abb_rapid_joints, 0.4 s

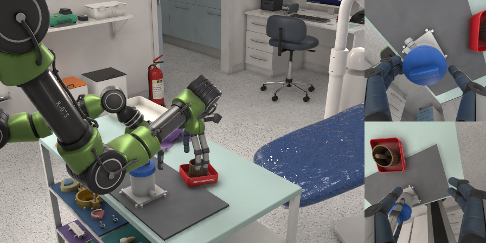R joints -6 16 93 37 -91 119, 577 -104 1041, 0 0 -100, -28 -96 0, 92, tips 0 -56 146, 12 54 147, -12 54 147. L joints -22 -1 105 11 -65 163, 483 38 983, 0 0 -100, 79 -62 0, 96, tips 0 57 146, 12 -56 147, -12 -56 146. Torso joints 798. Base. Camera -121 -976 1665, 55 73 -42, 79 -61 -3
T_ROB_R: MoveAbsJ [-6.0,16.0,92.9,36.5,-90.7,118.7], vmax, fine, tool0;
T_ROB_R: g_MoveTo 92.4;
T_ROB_R: Set_thumb [0.0,-55.5,145.6];
T_ROB_R: Set_index [11.5,54.2,146.8];
T_ROB_R: Set_middle [-11.5,53.7,146.8];
T_ROB_L: MoveAbsJ [-22.0,-1.1,104.6,11.2,-65.1,162.6], vmax, fine, tool0;
T_ROB_L: g_MoveTo 96.1;
T_ROB_L: Set_thumb [0.0,57.2,145.9];
T_ROB_L: Set_index [11.5,-55.9,146.7];
T_ROB_L: Set_middle [-11.5,-56.1,146.4];
Set_torso [798.1];
Set_base [0.0,0.0,0.0];

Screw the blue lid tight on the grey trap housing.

T_ROB_R: g_MoveTo 92.7;
T_ROB_R: Set_index [11.5,54.9,146.6];
T_ROB_R: Set_middle [-11.5,54.0,146.8];
T_ROB_L: MoveAbsJ [-22.0,-1.3,104.7,11.3,-64.8,162.3], vmax, fine, tool0;
T_ROB_L: g_MoveTo 87.9;
T_ROB_L: Set_thumb [0.0,53.2,145.9];
T_ROB_L: Set_index [11.5,-50.9,146.7];
T_ROB_L: Set_middle [-11.5,-51.1,146.4];
Set_base [0.1,0.1,0.0];
